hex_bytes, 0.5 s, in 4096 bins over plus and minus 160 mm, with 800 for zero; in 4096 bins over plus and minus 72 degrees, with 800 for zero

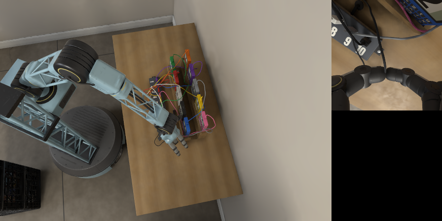R 10 1313 338, 2 100 3, 72 1 -70, 0, tips 0 -13 158, 30 109 170, 0 7 161, -30 107 170. Base. Camera 1420, 0 94 35, 100 0 0

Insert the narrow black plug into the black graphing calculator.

7CD8434DD800800800FFF8008008008007C181C8008008008007B182B800800800
